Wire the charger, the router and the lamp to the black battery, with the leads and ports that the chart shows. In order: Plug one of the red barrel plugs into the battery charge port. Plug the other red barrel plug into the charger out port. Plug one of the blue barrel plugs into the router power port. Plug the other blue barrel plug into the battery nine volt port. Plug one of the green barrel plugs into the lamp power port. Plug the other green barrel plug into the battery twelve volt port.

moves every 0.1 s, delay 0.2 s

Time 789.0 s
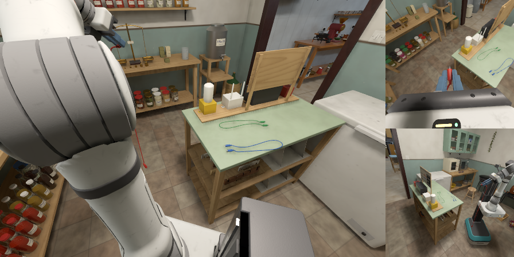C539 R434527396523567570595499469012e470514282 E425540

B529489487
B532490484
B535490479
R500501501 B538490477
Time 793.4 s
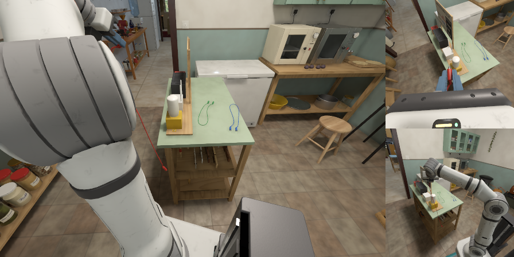C539 R434527397523567570595499469012e471514281 E425540

B509480502
B511480500
B513480498
B515480498
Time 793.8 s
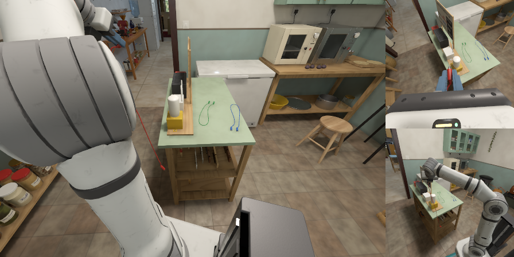C539 R434527396523567571595499469012e471514281 E425540

B517480499
B519480501
B522481501
B524481501
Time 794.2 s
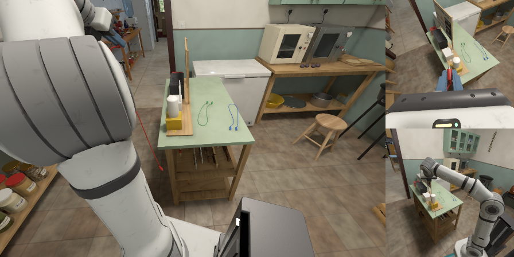C539 R434527396523567570595499469012e470514281 E425540

R499500501 B526481500
B528482499
B531482497
B533482495
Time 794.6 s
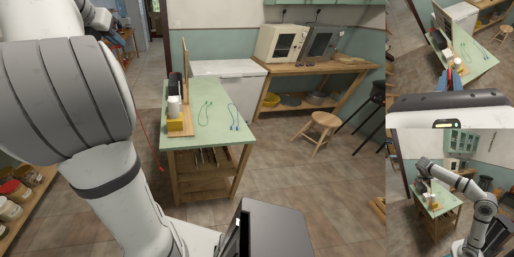C539 R434527397523567571595500469012e469514282 E425540

B535483494
B536483492
B538483490
B540483489
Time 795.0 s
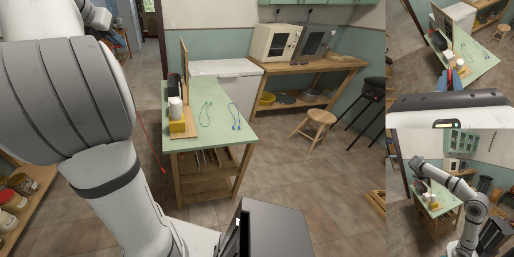C539 R434527397523567570595499469012e469514282 E425540

B542484488
R500500499 B544484486
B545484484
B547485483
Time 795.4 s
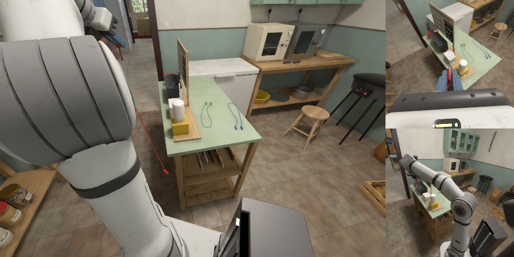C539 R434527397523567571595499469012e469514282 E425540

B548485482
B550485481
R500500501 B551485477
B553485476
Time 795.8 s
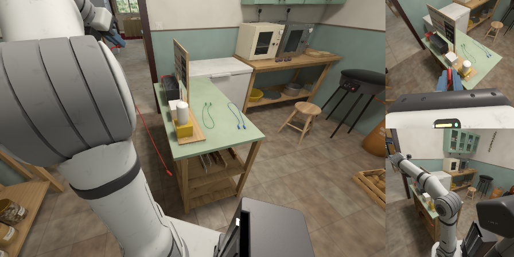C539 R434527396523567571595499469012e469514282 E425540

B554486475
B555486474
B556486473
B557486472
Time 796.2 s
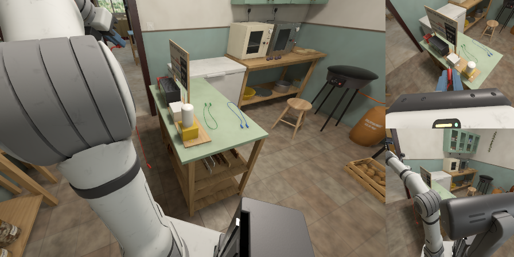C539 R434527397523567571595499469012e468514282 E425540

B558486471
B559486471
B559486471
B559486470
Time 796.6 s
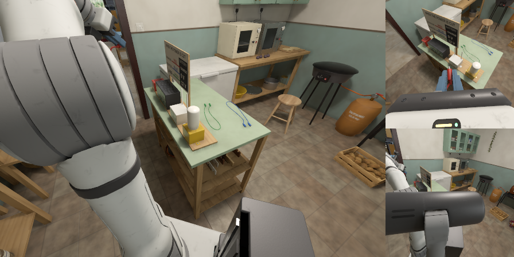C539 R434527397523567571595500469012e468514282 E425540

B560486469
B561486468
B561486468
B561486468
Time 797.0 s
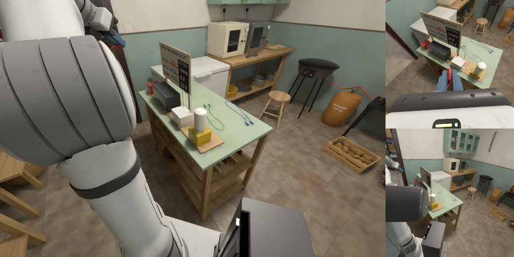C539 R434527397523567571595499469012e468514282 E425540

B561486467
B561486466
B561486466
B562486467
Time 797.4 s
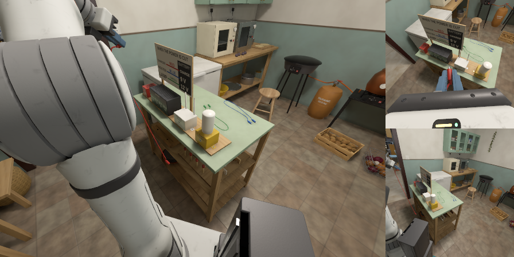C539 R434527397523567571595499469012e468514282 E425540

B561486468
B560486466
R501500500 B560486467
B560485466
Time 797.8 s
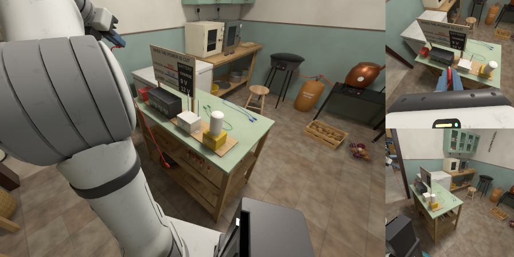C539 R434527397523567570595499469012e468514282 E425540

B559485467
B558486468
B557485467
B557484468
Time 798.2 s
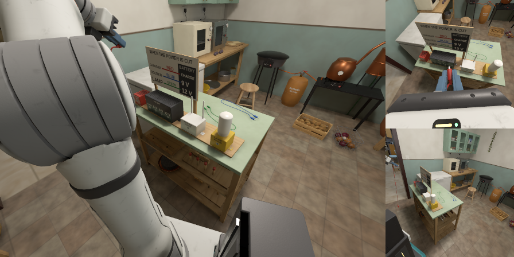C539 R435527397523567570595499469012e468514282 E425540

B556485468
B555485470
B553484470
B552484470
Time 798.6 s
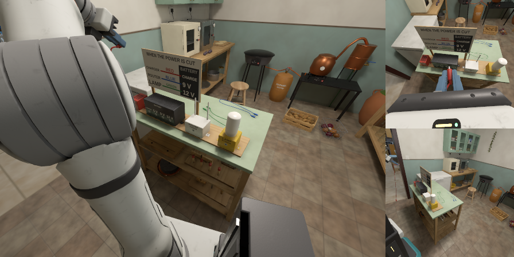C539 R435527397523567571595499469012e468514282 E425540

B551484472
B550484473
B548484474
B547484475
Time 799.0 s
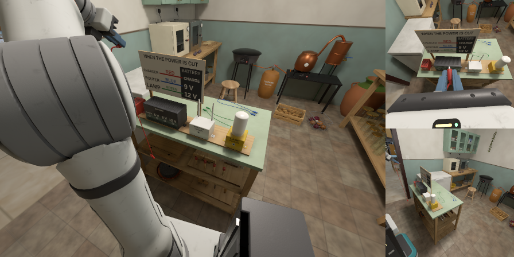C539 R435527397523567571595499469012e468514282 E425540

B545483476
B544483477
B542483478
B541483479
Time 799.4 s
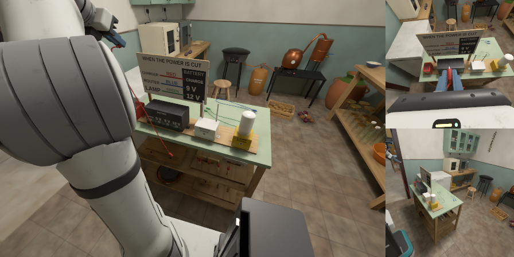C539 R435527397523567571595499469012e469514282 E425540

B540482480
B539482481
R499500499 B537482483
B535482484
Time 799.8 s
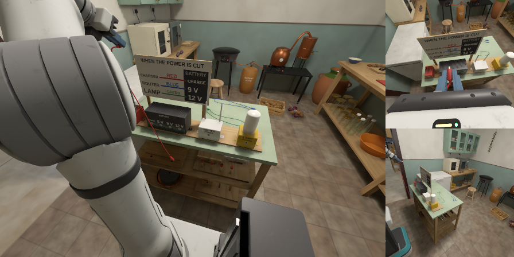C539 R435527397523567570595499469012e469514282 E425540

R501499500 B534482486
R501500501 B533482488
B531482490
B529482492
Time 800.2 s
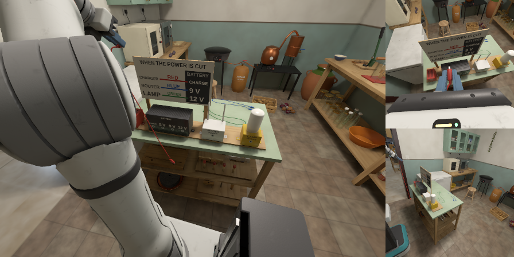C539 R434527397523567571595499469012e469514282 E425540

B527482493
B525482495
B524482497
B523482498
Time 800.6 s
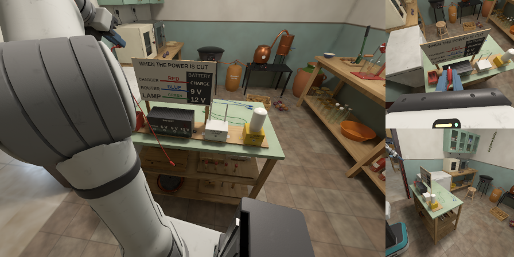C539 R434527397523567570595499469012e470514282 E425540

R499500500 B520482501
B518482503
B516482506
B514482507
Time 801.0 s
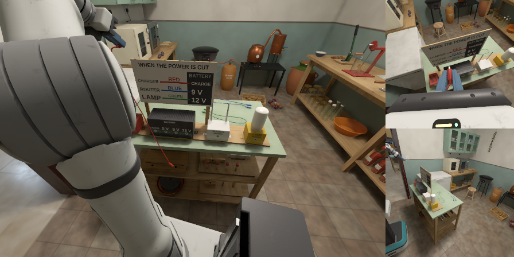C539 R434527397523567570595499469012e470514282 E425540

B512482507
B510482507
B508482506
hold
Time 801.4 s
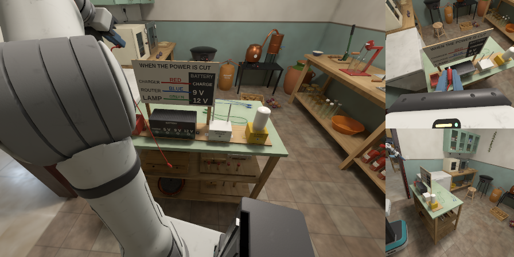C539 R434527397523567570595499469012e471514281 E425540

hold
hold
hold
hold
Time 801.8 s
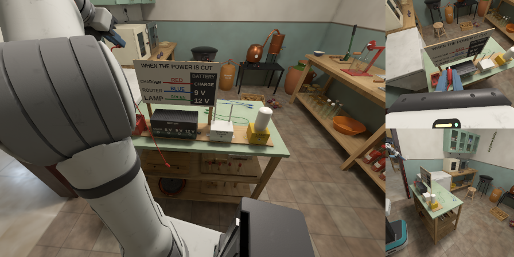C539 R434527397523567570595499469012e471514281 E425540

hold
hold
B500500500
hold
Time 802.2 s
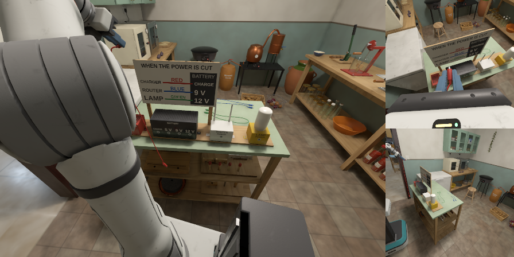C539 R434527397523567571595499469012e471514281 E425540

R502503500e500504500
R499510500e500510500
R499518500e500517500
R501522500e501520499
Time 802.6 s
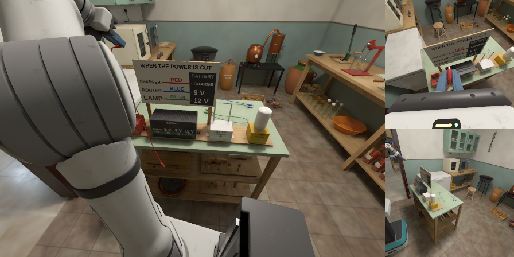C539 R434527397523567571595500469012e471514281 E425540

R501525500e501520499
R500523500e501520499
R500520500e500520500
R500518500e500520501
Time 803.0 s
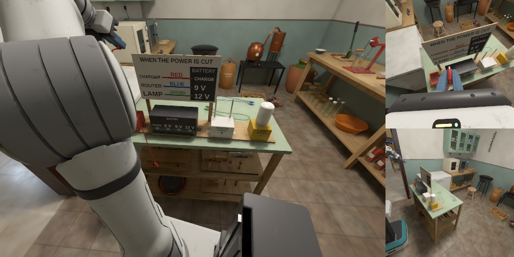C539 R434529397523567570595499469012e471515281 E425540

R500520500e500520500
R500520500e500520500
R500519500e500520500
R500518500e500520501
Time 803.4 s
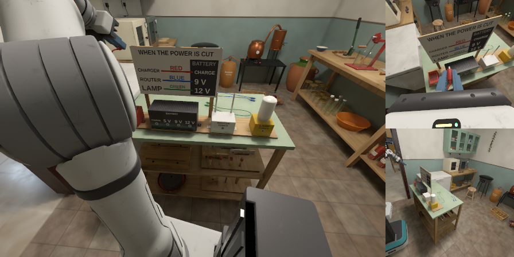C539 R434529397523567570595499469012e471515281 E425540

R500515500e499520502
R500508500e499515502
hold
hold
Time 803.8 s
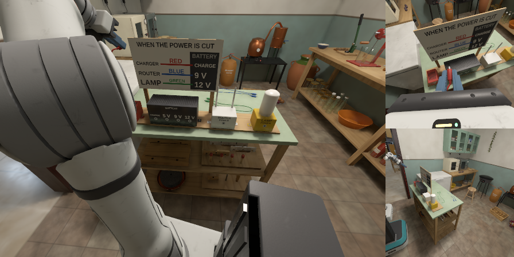C539 R434527397523567571595499469012e471515281 E425540

hold
hold
hold
hold
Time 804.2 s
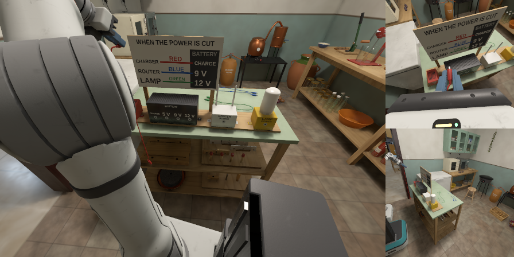C539 R434527397523567571595499469012e471514281 E425540

hold
hold
hold
hold
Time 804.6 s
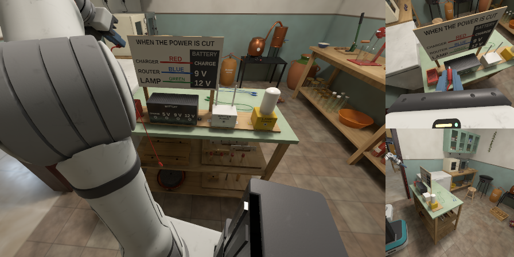C539 R434527397523567571595499469012e471514281 E425540

hold
hold
hold
hold
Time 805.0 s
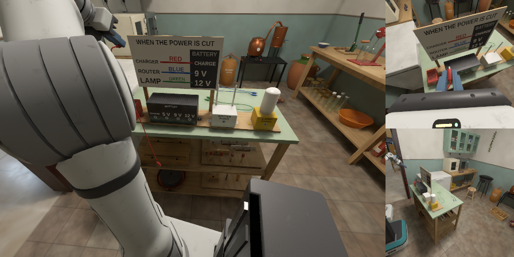C539 R434527397523567571595499469012e471514281 E425540

hold
hold
hold
hold
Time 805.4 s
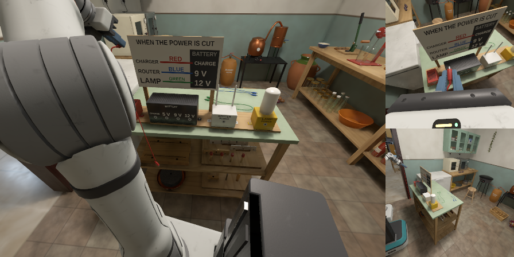C539 R434527397523567571595499469012e471514281 E425540

hold
hold
hold
hold
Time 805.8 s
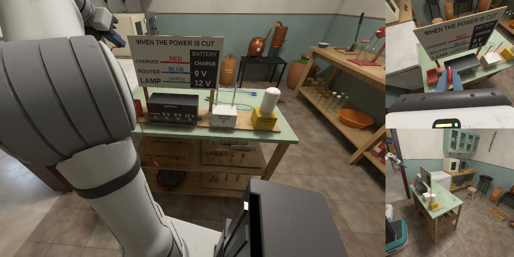C539 R434527397523567571595499469012e471514281 E425540

hold
hold
hold
hold
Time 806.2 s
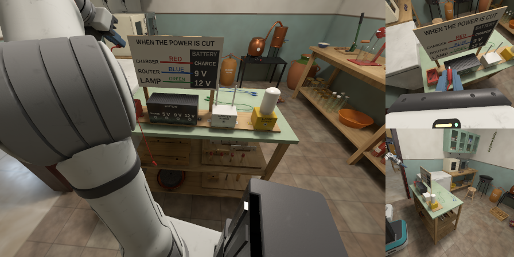C539 R434527397523567571595499469012e471514281 E425540

hold
hold
hold
hold
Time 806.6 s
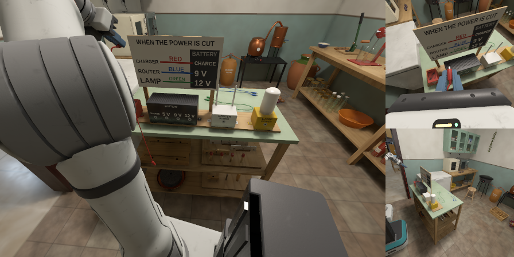C539 R434527397523567571595499469012e471514281 E425540

hold
hold
hold
hold
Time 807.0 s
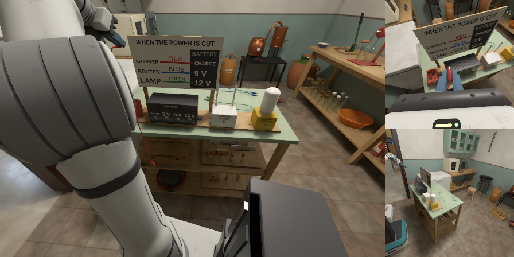C539 R434527397523567571595499469012e471514281 E425540

hold
hold
hold
hold
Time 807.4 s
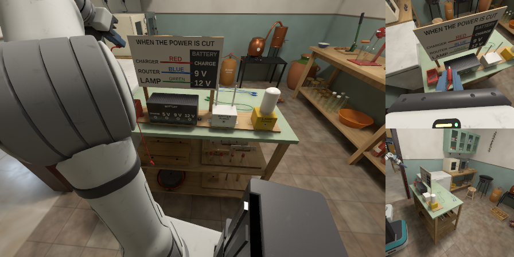C539 R434527397523567571595499469012e471514281 E425540

hold
hold
hold
hold
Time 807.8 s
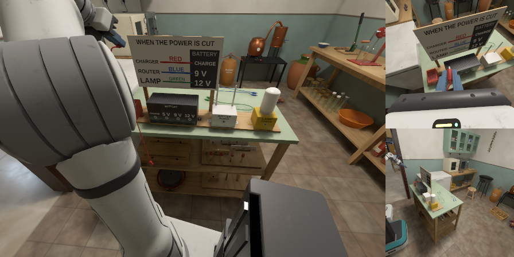C539 R434527397523567571595499469012e471514281 E425540

hold
hold
hold
hold
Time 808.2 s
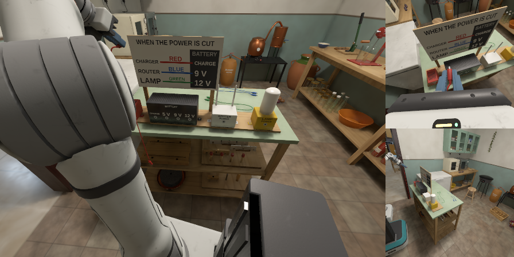C539 R434527397523567571595499469012e471514281 E425540

hold
hold
hold
hold
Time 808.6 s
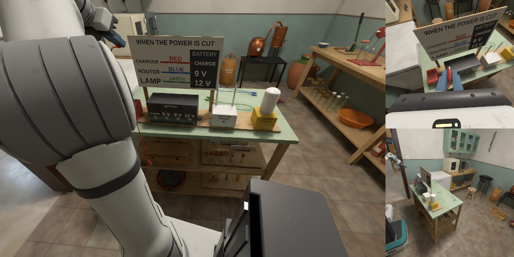C539 R434527397523567571595499469012e471514281 E425540

hold
hold
hold
hold
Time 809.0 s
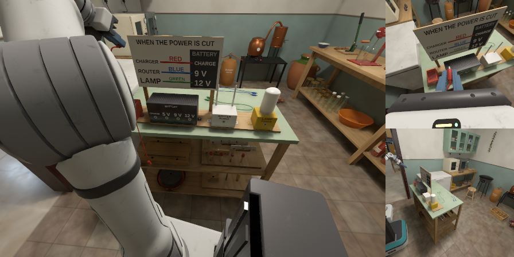C539 R434527397523567571595499469012e471514281 E425540

hold
hold
hold
hold
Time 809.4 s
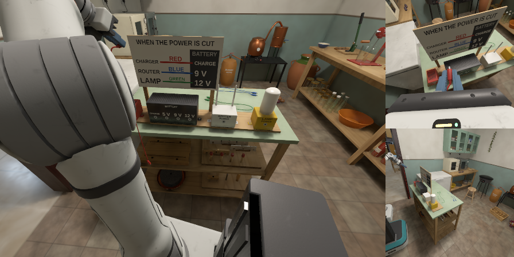C539 R434527397523567571595499469012e471514281 E425540

hold
hold
hold
hold
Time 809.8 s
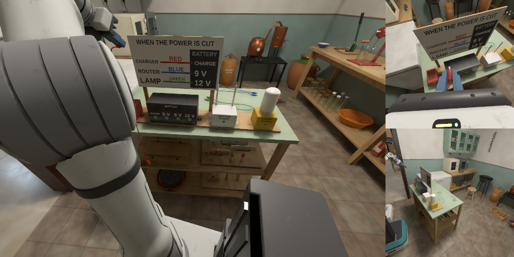C539 R434527397523567571595499469012e471514281 E425540

hold
hold
hold
hold
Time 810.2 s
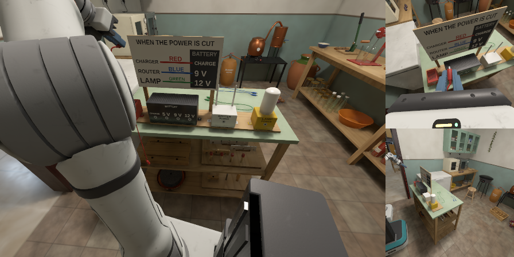C539 R434527397523567571595499469012e471514281 E425540

R500502500
R501512499501499499500
R501524498501499497500
R501537498501497496500
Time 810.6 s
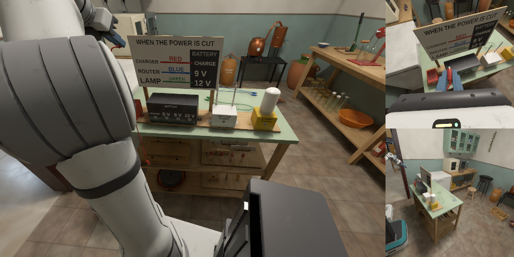C539 R434528397523567571595499469012e472514280 E425540

R501547498502496496500
R502552498502496497500
R502553499501495497500
R502554500500494498500
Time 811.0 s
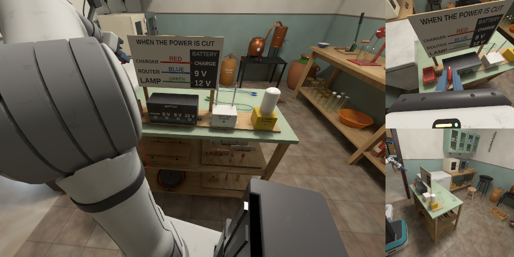C539 R435545396524563574596495473012e475514276 E425540

R501554501500494499500
R501554502499495500500
R501555504498495501500
R502555506497495502500
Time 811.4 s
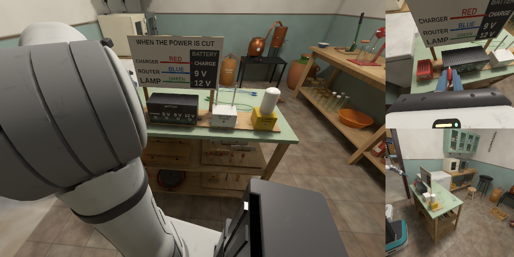C539 R436569396519562576598492482012e475514275 E425540

R502554509497495502500
R502551514496496503500
R502546517496497504500
R502535517497498504500
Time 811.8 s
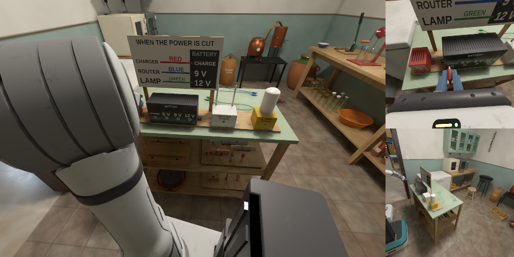C539 R437593399512566574599494489012e470514284 E425540

R501523514498499504500
R500510508
R500502503
hold
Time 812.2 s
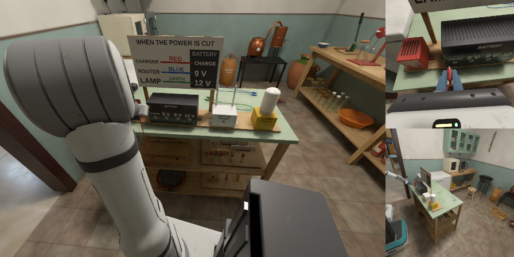C539 R437607405506570571600500491012e467516292 E425540

hold
hold
hold
hold
